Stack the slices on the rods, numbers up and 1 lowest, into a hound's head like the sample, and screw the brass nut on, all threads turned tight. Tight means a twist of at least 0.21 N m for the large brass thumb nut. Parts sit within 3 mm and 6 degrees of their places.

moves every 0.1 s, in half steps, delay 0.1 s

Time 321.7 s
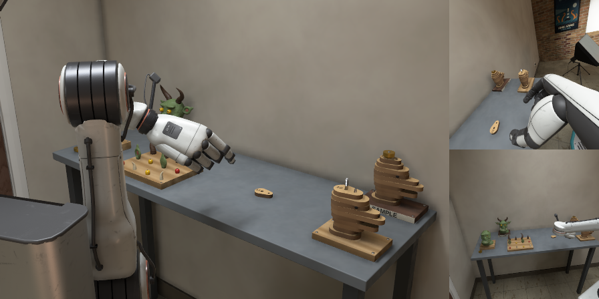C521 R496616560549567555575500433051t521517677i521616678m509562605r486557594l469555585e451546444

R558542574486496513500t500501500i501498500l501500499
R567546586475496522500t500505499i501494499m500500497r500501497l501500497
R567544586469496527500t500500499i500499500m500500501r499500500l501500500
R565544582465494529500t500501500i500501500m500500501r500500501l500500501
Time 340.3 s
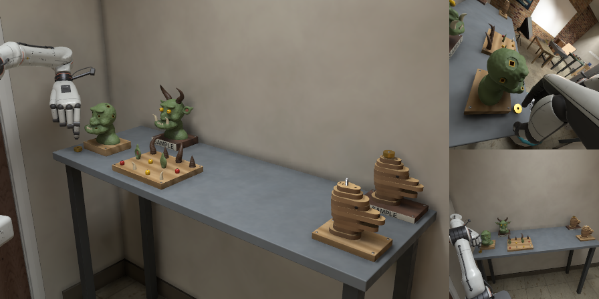C521 R361645704500600500531500405025t521534677i522599678m509562605r486557594l470555584e317569635

hold
R504508483
R508518467
R510530461
R511536464
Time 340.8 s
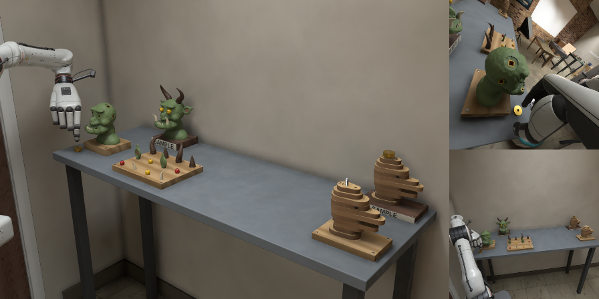C521 R362648699500600500531500405026t521534677i522599678m509562605r486557594l470555584e317566631

R508536474
R503528485
R500520493
R501514496
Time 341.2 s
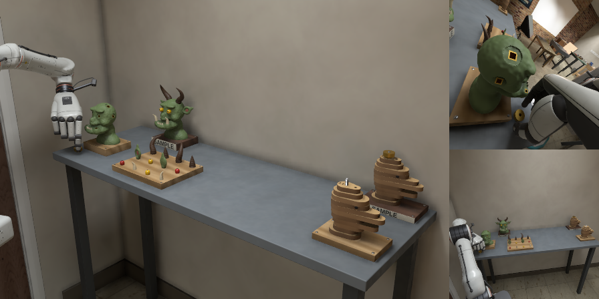C521 R363655695500600500531500405026t521534677i522599678m509562605r486557594l470555584e317565630

R501508498
R499506497
hold
hold
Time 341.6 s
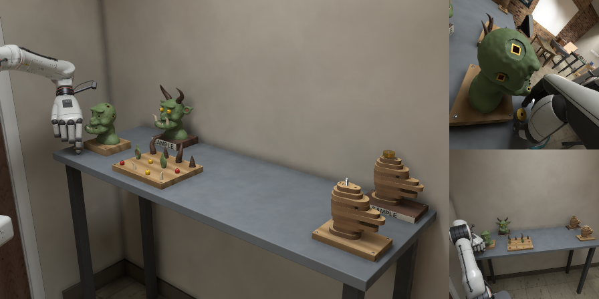C521 R363657695500600501531500405025t521534677i522599678m509562605r486557594l470555584e317565630

R499502497t500503500i500499500
R499500497t500507499i500495499m500500496r500501496l501501497
Rr500500496l501501496
Ri500496500m500500495r500500496
Rt500504499i500498500m500500495r500500496l501501497
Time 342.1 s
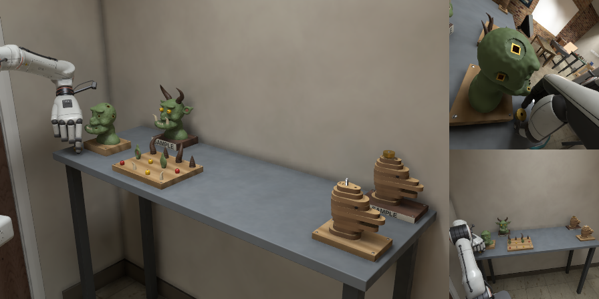C521 R363657695500600500531500405018t521539676i522595677m509562601r486557590l470556581e317565630

Ri500498500r500500496l500501497
Rt500503500i500498500m500500496r500501496l500501497
Ri500498500m500500496r500501496l500501497
Rt500503500i500497500m500500496l500501497
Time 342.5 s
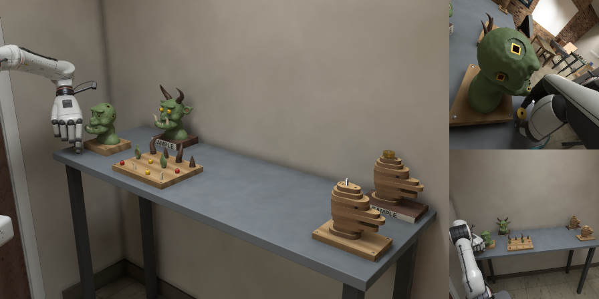C521 R363657695500600500531500405014t521542676i522593677m509562595r486558585l470558577e317565630

Rt501506499i501494499m500501497r500501497l500501497
Rt501507498i501493498m500501497r500501497
R499502497t501508498i501491498m500501497r499501498l500501498
Rm500501498r499502498
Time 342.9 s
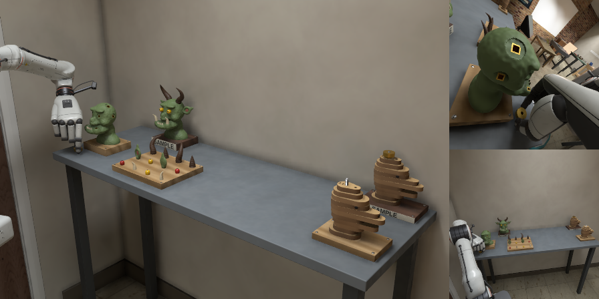C521 R363657695500600500531500405012t522544675i522592677m509563591r486559581l469559574e317565630

hold
Rm500501499
Ri500493499r500501499
R499490497t500506499i500494499
R499476497t500505499i500495499
R499456497501498498500
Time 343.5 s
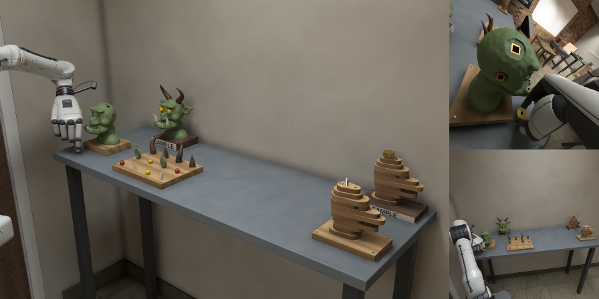C521 R363656694500600500531500405013t522543676i522592678m509564589r486561580l469560573e317565629

R499444497501496498500
R496430495505482493500
R495420489507464486500m500500501
R493416485509454480500i501495499
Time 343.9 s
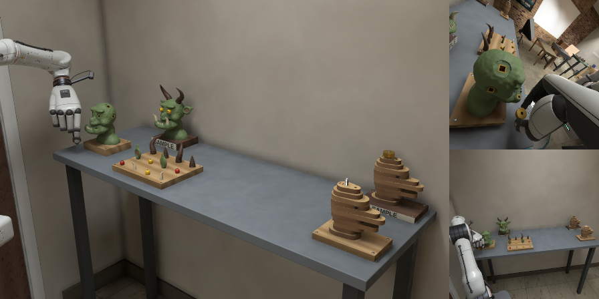C521 R363646694502600502537501407013t522543676i521592678m509564589r486561580l469560573e315561625

R497422483511450481500
R500432483511446484500r500500501l501499501
R504436481512446486500t500504500m500499501
R509438480508444491500
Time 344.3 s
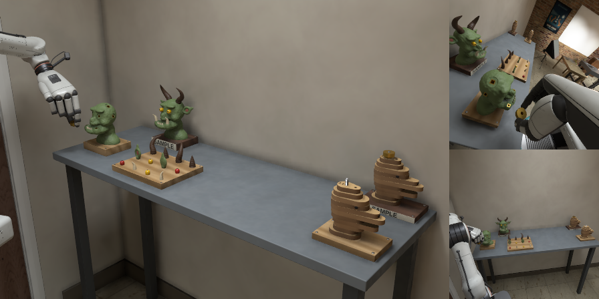C521 R363629692513598513569501427013t522543676i522592678m509564589r486561580l469559573e306551604

R515440479505444496500
R523446477503444499500t500506499m500500501
R530450477502444501500
R539456476500444500500
